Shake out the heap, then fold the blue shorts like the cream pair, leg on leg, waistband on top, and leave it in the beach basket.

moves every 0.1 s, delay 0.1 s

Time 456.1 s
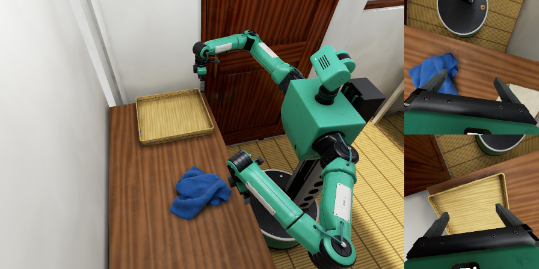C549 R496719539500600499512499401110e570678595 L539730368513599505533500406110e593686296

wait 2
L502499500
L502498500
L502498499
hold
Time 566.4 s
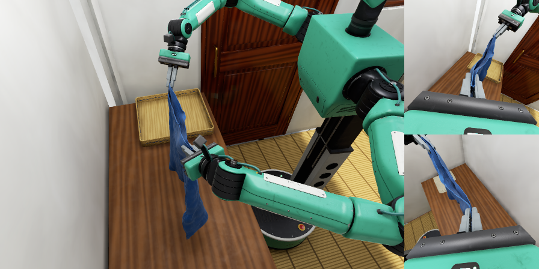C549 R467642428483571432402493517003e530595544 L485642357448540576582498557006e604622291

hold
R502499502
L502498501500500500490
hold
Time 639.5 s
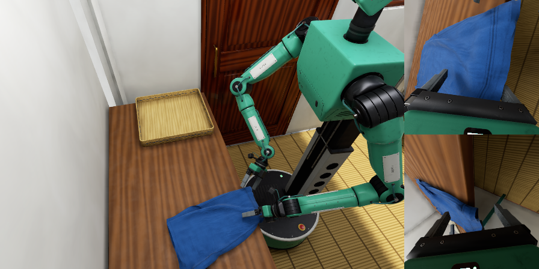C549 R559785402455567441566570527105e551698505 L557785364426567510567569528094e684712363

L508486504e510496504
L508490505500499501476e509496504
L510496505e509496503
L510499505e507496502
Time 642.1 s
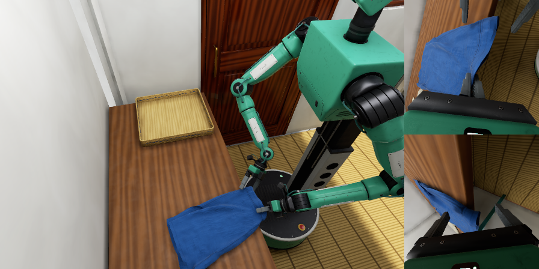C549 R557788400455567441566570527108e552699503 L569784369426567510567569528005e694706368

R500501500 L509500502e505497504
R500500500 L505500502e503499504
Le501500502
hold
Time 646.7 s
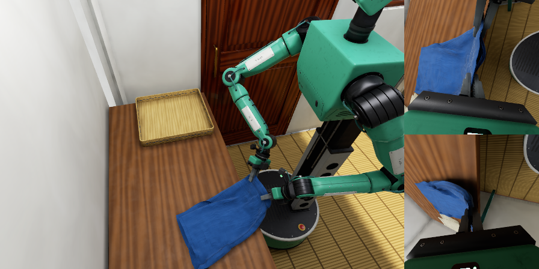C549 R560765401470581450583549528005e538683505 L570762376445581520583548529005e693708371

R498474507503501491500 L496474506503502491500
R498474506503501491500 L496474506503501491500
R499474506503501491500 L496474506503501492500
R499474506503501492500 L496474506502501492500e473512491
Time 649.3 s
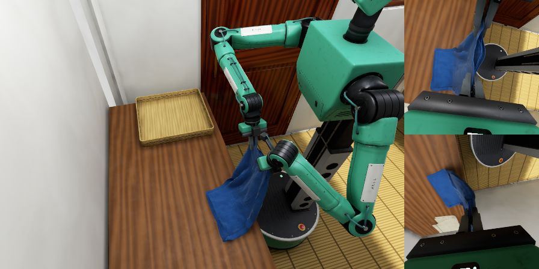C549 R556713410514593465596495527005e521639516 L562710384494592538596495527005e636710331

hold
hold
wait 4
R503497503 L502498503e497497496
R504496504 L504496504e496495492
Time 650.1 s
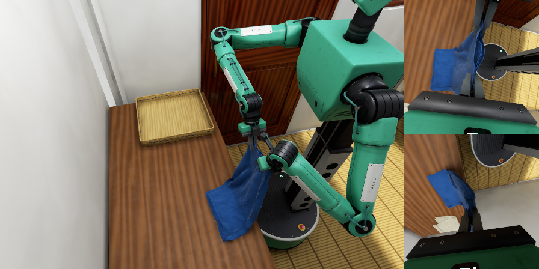C549 R555713410514593465596495527005e521639516 L562710384494592538596495527005e636710331

R506494506 L506493505500499499500e496493490
R507493506 L508492506e497493490
R508491507500499499500 L508492507e497493490
R508492507 L508492507500499500500e497493490
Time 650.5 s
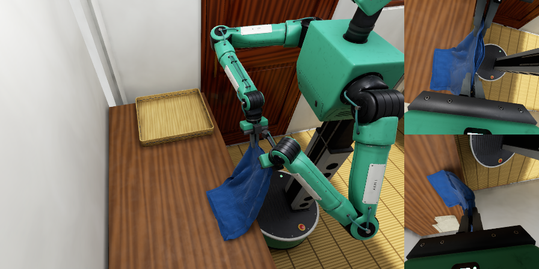C549 R558710413515593465596495527005e521637518 L565707386494592538596495528005e636707327

R507493506500499500500 L507493506e496493491
R505495505 L505495505e496493491
L503497503
L502498502
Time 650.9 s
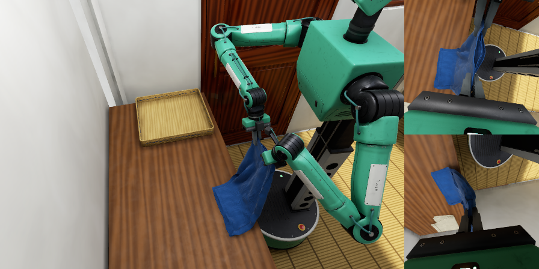C549 R560708414515593465596495528005e521636519 L567705388494593537596495528005e635705324

R501499501
hold
hold
hold
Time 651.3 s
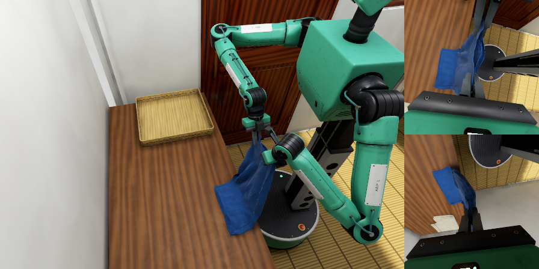C549 R560708414515593465596495528005e521636519 L567705388494592538596495528005e635704323

hold
R502499501
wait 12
R501502502e500504502 L501502501e498503499
R501509502e500511502 L501509501e498510499
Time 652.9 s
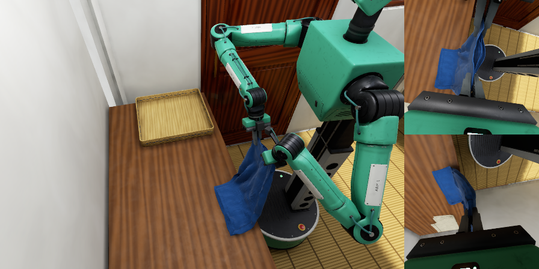C549 R560709414515593465596495528005e521636519 L567706388494592538596495528005e635705323

R501518501e500519501 L501517501e498518500
R501524501e500524500 L501523501e500522501
R501526501e500526501 L501526501e502522501
R502522501e500523501 L502523501e500521500
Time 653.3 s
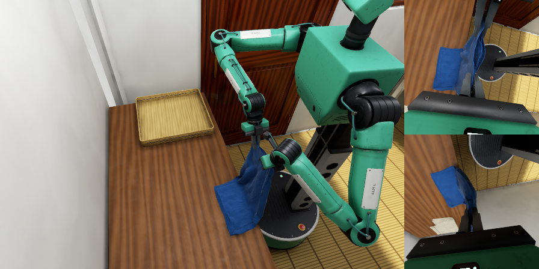C549 R560718414515593465596495528005e521646518 L567715388494592538596495528005e636713323

R502518502e500520501 L502518501e496521500
R501511502e500514501 L501511501e492520500
hold
hold
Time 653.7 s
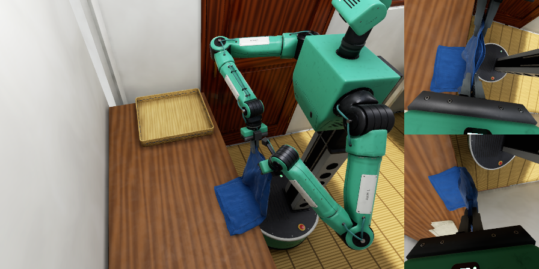C549 R560724414515593465596495528005e521652519 L567721388494592538596495528005e635720323

hold
R502500501
hold
hold
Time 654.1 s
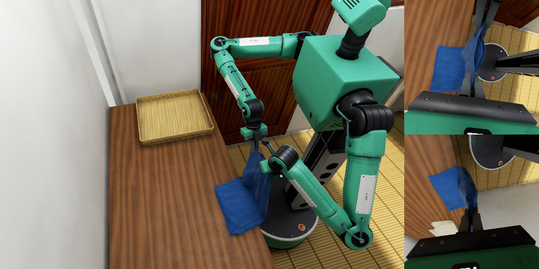C549 R560724414515593465596495528005e521651519 L567721388494592538596495528005e635720323

hold
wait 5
R500500501
R498504500500500499500 L498503501500500499500e498497497
R494508499500500498500 L494508500e496494493
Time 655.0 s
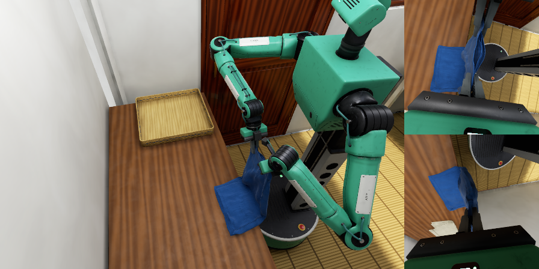C549 R559724414515593465596495528005e521652519 L566721388494592538596494528005e635719322

R489513498500500498500 L489513499500500498500e494491488
R484517496501500497500 L485516498501500497500e490488486
R481517495501500496500 L482516497501500496500e487486486
R480515495501499496500 L481514496501500496500e484487488
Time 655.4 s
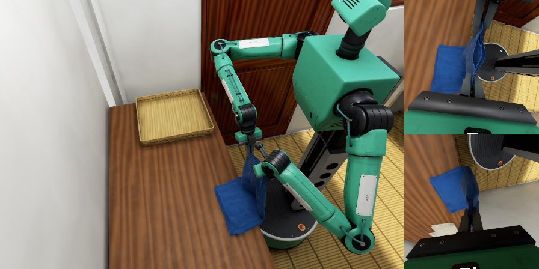C549 R553731412519592467595490528005e522656518 L560728387498592538595490528005e631714317

R478512495501499496500 L479512495501499496500e481488490
R478511495501499496500 L478511494501499496500e481494496
R478511495501500496500 L478510494502499495500
R478511495501500495500 L478510494502499495500
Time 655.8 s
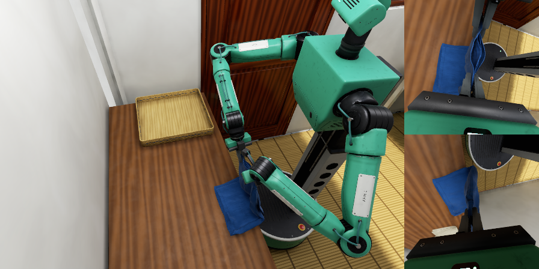C549 R544736409525591468594484529005e522660516 L551733384504591540594484529005e624712315

R477511495502500495500 L478511494501499495500
R478513495502499496500 L479512495501500496500
R480514495501500496500 L480514495501500496500
R481515495501500496500 L481515495501500496500
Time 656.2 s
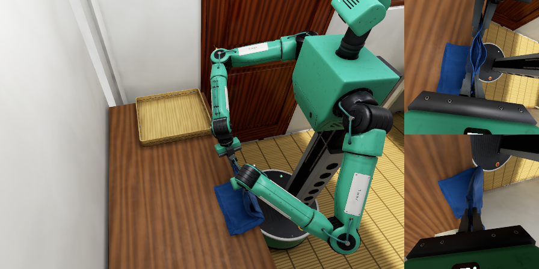C549 R535741407531590471593478529005e523664514 L543738381509590542593477529005e619713317

R481516496501500496500 L481515496501500496500
R482517496501500496500 L481516496501500496500
R482517496501500496500 L481517496501500496500
R482518496502500496500e505513481 L482518496501499496500
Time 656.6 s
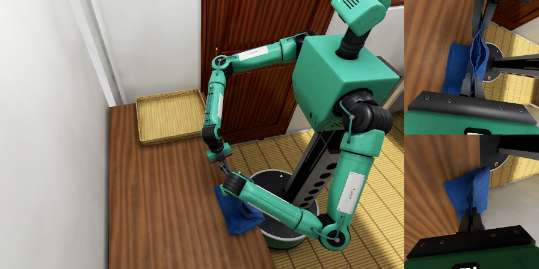C549 R527748405537589472591471529005e525671509 L534745379514589544591471528005e612714321

R483518497502500496500e505511480 L483518496501499496500
R484519497501500497500 L484518496501500496500
R485519497501500497500 L484518496501500496500
R485520497501500496500 L485519497501500496500e483504514
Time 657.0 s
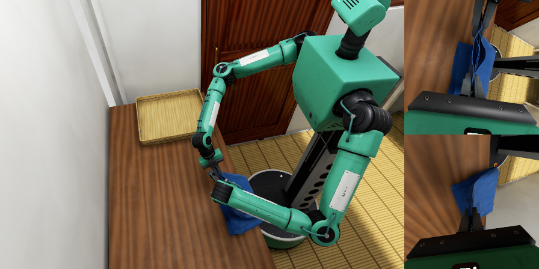C549 R519757402542587474589465528005e528678499 L526754377520587546589464528005e604715326

R486520497502501496500 L486520497501500497500
R486521497502501497500 L486521498501500497500
R487522498501500497500 L486521497500500496500
R488522499501500496500 L488521498500500496500
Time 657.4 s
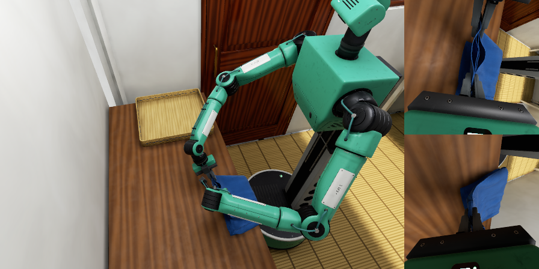C549 R512766401547585475587459527005e532684488 L519763375525585547587459527005e597716331

R491518499501500497500 L490517498500500497500
R495513499 L494513499501500498500
R498506500501500500500 L497506499
hold
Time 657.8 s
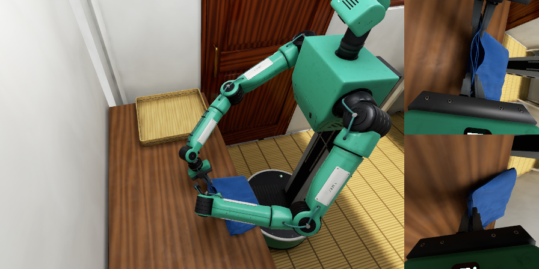C549 R509772400550583476586456527005e537688478 L516770374528583548586456527005e593716334

R501498502
hold
hold
hold
R502501501 L501501501
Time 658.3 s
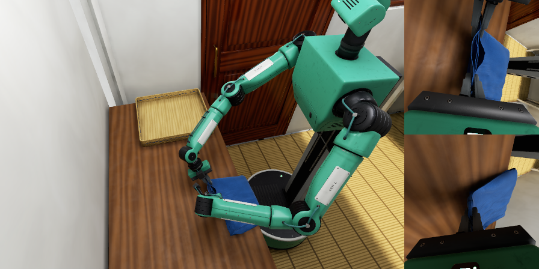C549 R509772400550583476586456527005e537687478 L516769374528583548586456527005e593716334

R502507502e502508494 L501507501e498510503
R502515502e501516495 L502516502e498519503
R501521502e502522495 L502522502e498523502
R501520501e503522494 L500520501e497521501
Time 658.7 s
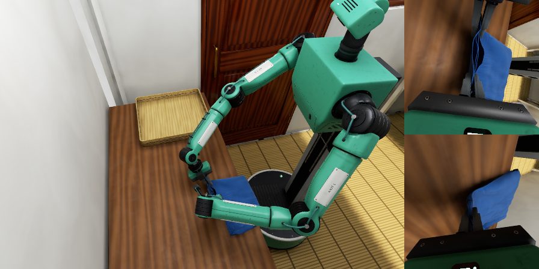C549 R509777400550584476586456527005e537693478 L516775374528583548586456527005e593722334

R502516501e501519496 L500516500e497519501
R502508502e501511496 L501508501e498511501
hold
hold
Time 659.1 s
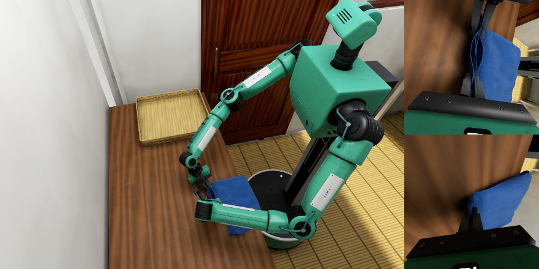C549 R509783400550583476586456527005e537698478 L516780374528583548586456527005e593727334

hold
hold
R500500501 L499499500
R499500501 L497499500
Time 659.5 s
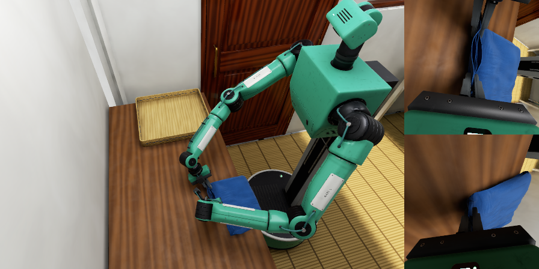C549 R509783400550583476586456527005e537698477 L516780374528583548586456527005e593727334

R498500501499500501500 L496499500499500501500
R497499501499500501510 L495499500499500502510
R496499501499500502500 L496498500
R498498500499500502517 L497498500500500501517
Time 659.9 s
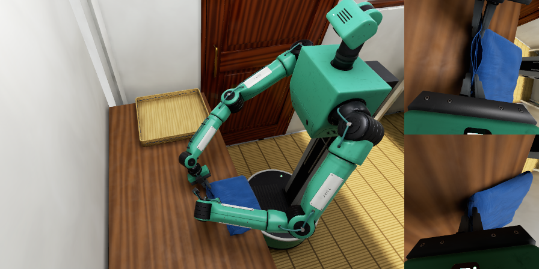C549 R508783400549584476586457527015e538698476 L514780374526584547586458527015e592726335

R499496501 L499497500499500501500
R499495501500500501513 L499495500499500502513
R496494500499500502500 L496494500499500503500
R494493499499500504513 L493494499499500504513
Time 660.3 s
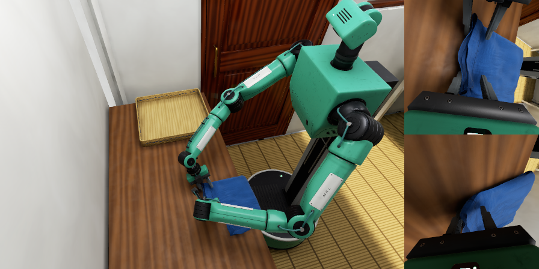C549 R506783399548584475587459527044e537697477 L513779373525585547587460527044e592726334

R490492498499500505500 L490493498499500504500
R488490497498500505510 L489491497499500504510
R490488498498500505500 L491488498498500505500
R494486500498500506503 L494486499498500506503
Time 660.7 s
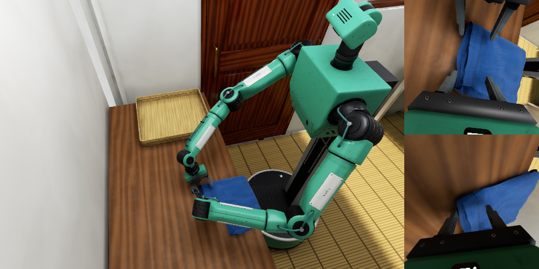C549 R502779398542587474589465528067e535694478 L509777372520587545589465528067e590724333

R498481500498500507500 L497481500498500508500
R499475501497500508504 L499476500497500509504
R501470501497500509500e484479527 L502471501497500509500e508499491
R502467501497500509500e485476526 L503468501497500508500e508498492
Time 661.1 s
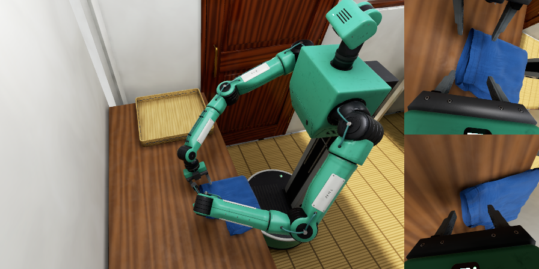C549 R500772397533590471593476529074e529688489 L507768372510590542593477529074e594723329

R503470501497500507500e489479519 L504471501498500507500
R503477501498500505500 L503477501499500505500
R503488501499500502500 L503488501
L501495501500500501500
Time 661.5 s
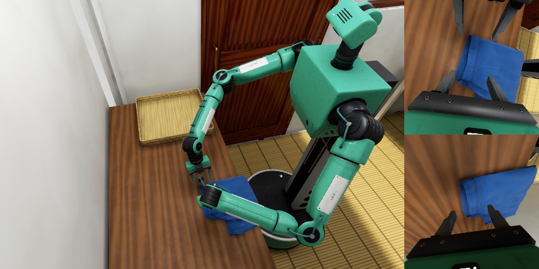C549 R501761397524592468594486530074e525681496 L508758372501592539594486530074e596722326

R501499501
L501499502
R503498502500500501503 L503499502500500500503
R509496503500500503500 L510498501499500502500
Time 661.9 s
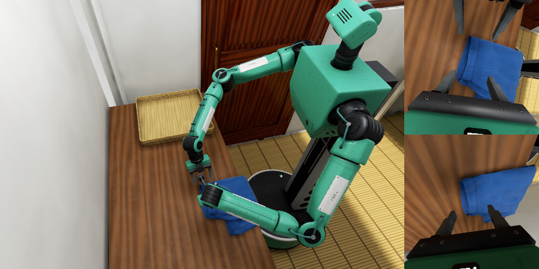C549 R501761397524592468594486530075e525681496 L508757372501592540595486530074e597722326

R517494506501501506503 L519498500499501505506
R528492509501501509500 L530498499499501509500
R536491511501501511503e492476516 L538498499499501511503
R540492512501501513500e493473512 L542498499499501512500
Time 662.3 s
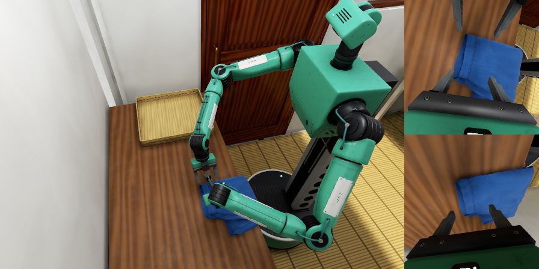C549 R509759400514594469596495529083e523674503 L517757371493592538596495529083e611723319

R539494511502501513503 L541498499499501512503
R537496510502501512500 L539498498499501512500e552493484
R535497510502502512503 L538499498499501512503e550491486
R535497510502502513500 L537499498498501512500e550487486
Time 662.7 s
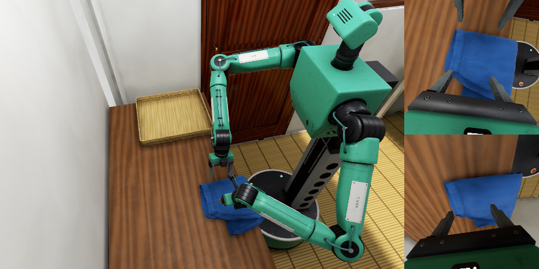C549 R524757404496596471595512527089e521665504 L534757370477590537595513527089e633720312

R534498510502501513503 L536499498498501512500
R534500510502502514500 L535499498498501513500
R534503509502503515500 L535501497498502514505
R534507509502504516500 L536506497498502515500
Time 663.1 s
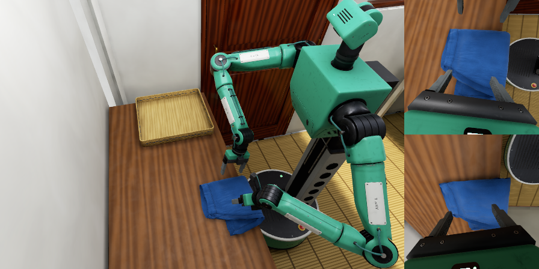C549 R538757408475593474592531525092e522665499 L548757369462586535592531525094e655711306

R533510509501504516505e507518470 L536510496498502516503e557477502
R531514509501504517500e510521465 L534514497498501516500
R529517508501503517503 L531517497498501516503
R524520506501503516500e516534469 L526520498498501516500
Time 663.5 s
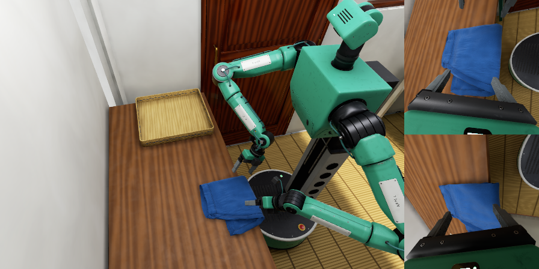C549 R550761411455587477584549521097e524671489 L561760368446577534584549522097e672704308

R519522505501504515500e519547481 L521523499497502515500
R515528505501503513500e522557495 L515528502497501512500e529510527
R511533505500502510504e523559505 L511533502498500509503e522518530
R507531504500502507500e521548509 L508530502498500506500e513517523
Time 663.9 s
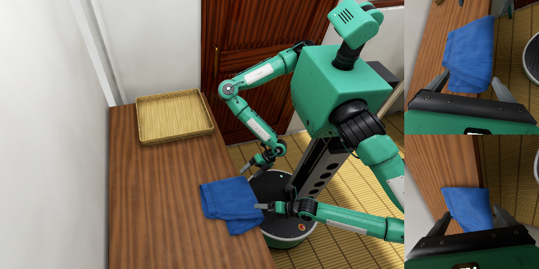C549 R559772413435574481572567518104e534695482 L570772367431564532571568518103e691705320

R504524502500501505500e518537508 L505524502499500504500e505512514
R502513501500500503500e511520505 L502513501499500503500
hold
hold
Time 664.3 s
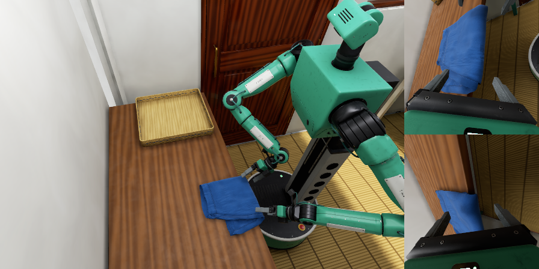C549 R560781413431570482568572517104e539705484 L572781367427561531567572517103e692708324

hold
R499503500 L498503501
R496507499500500500503 L496508501500500500504
R492511498 L493512501
R489513498e503508506 L491514501
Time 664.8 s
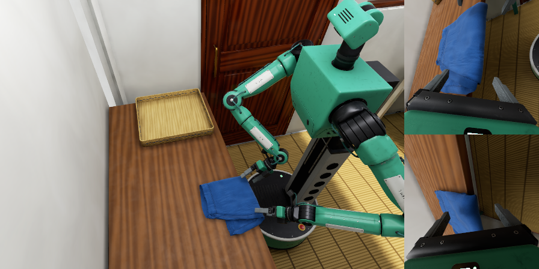C549 R559783413431570482567572517107e539706485 L570783367427561531567572517107e690711324

R488512498e503508507 L488513501
R487509497 L488510502
R486505496 L485506503
R485503496 L483504503
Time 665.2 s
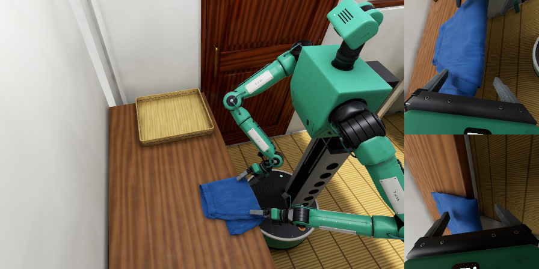C549 R553788411431570482568572518107e540708487 L565788367427561531567572517107e685716325

R483501496 L481502503
R483500496 L481501504
R487499497 L486499505
R492496498 L492495504500500500497
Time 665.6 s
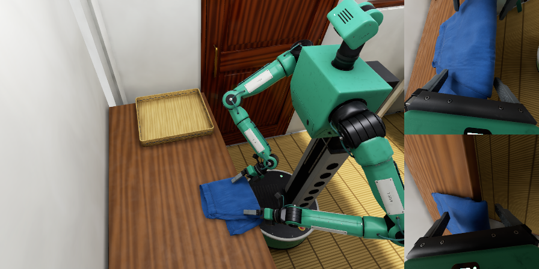C549 R547788409431570482568572517107e539706487 L558790368427561531567572517107e680720326

R497489500e495492499 L497487503
R500483501500500500475e494489499 L499481502500500500478
R503481501e494490500 L503479502
R505484502500500500460e496494500 L504478502500500501470
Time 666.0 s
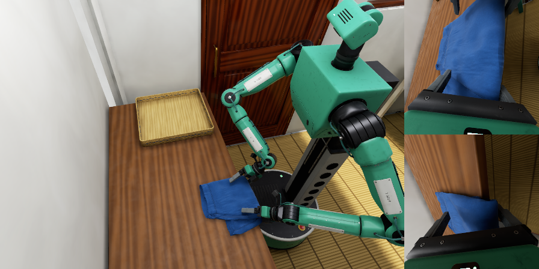C549 R545785409431570482568571518097e537703487 L556786369428561531568571517085e680721327

R506489503499500501473 L506481502
R503492502 L502488502
L501496501
L502500501
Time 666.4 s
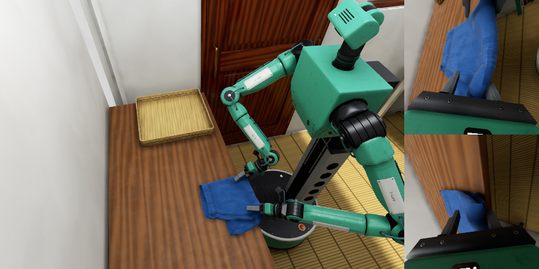C549 R547780410431570481568572517055e536702488 L558780370427561531568572517055e683719327

hold
hold
R502499501
hold
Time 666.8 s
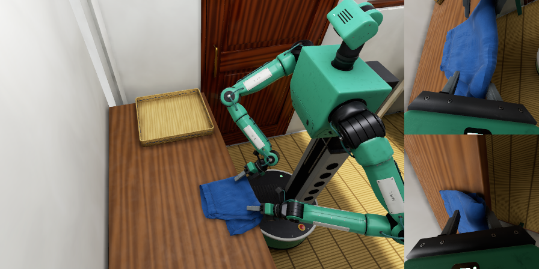C549 R547781409431570481567572517055e536702488 L558781370427561531567572517055e683719327

R501500501500500500484 L500499501500500500484
R501501501 L501501501
R502502501500500500473 L502503502500500500475
R503503502 L502503502
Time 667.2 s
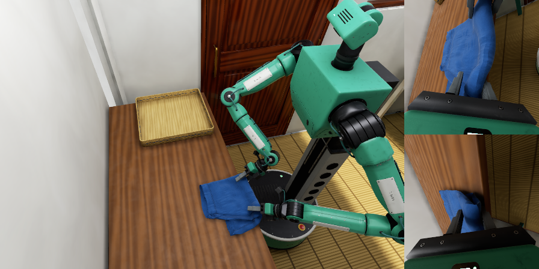C549 R547781409431570482567572517029e536703487 L559781370427561532567572517029e683719327

R503503502500500500490 L502503502500500500490
R503503502500500500490 L502503502500500500490
R503503501500500500493 L503503502500500500494
R502502501500500500493 L502501501500500500494
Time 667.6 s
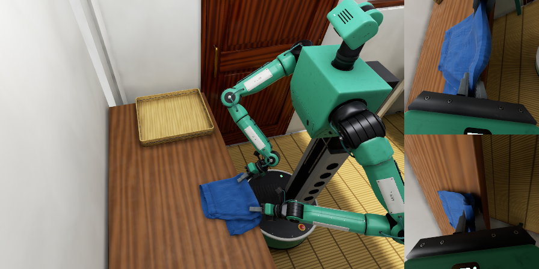C549 R548783410431570482568572517014e537704487 L559783371427561532568572517013e684719327

R501500501500500500494
R501499501500500500495
R501499501500500500495
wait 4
R500493501500500499500 L501494501500500499500
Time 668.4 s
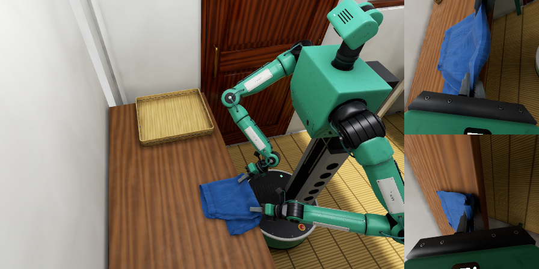C549 R549783410431570482568572518010e537704487 L559783371427561532568572517008e684719327

R500487501500500498500 L501487501500500498500
R500479501501500496500 L500479501500500496500
R500474501501500495500e490483504 L499474501501500495500
R498471500501500494500e489480504 L499471500502500494500
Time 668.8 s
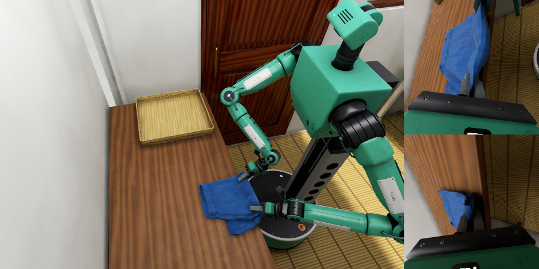C549 R549777410434573482570569518010e534700489 L559777371430564532571569517008e684718326

R498472500502500494500e490482505 L498472500502500494500
R497472500502500494500e491483506 L497471500501500494500
R497472500501500495500e491483506 L497471501501500494500
R496472500501500495500e491483506 L497472501501500495500
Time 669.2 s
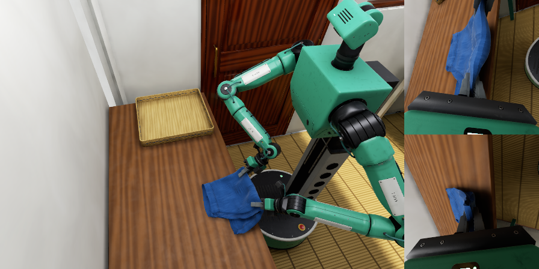C549 R548767409440578484576562520010e531694491 L558767370435568533576563519008e681716322

R496471501501500495500e492483506 L496473500501500495500
R494472500501500495500e493483505 L495472499501500495500
R493472500501500496500e493483505 L494472499501500495500
R492473500501500496500e493483506 L492472500501500496500
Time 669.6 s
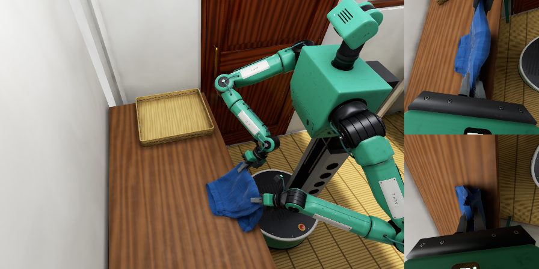C549 R545755409446583485581556521010e527685494 L556754370441573535581556520008e674713315

R491473500501500495500 L491473500501500496500
R490473499501500495500 L491473500501500495500
R490473499501500495500 L490473499501500495500
R489474500501500496500 L489474499501500496500
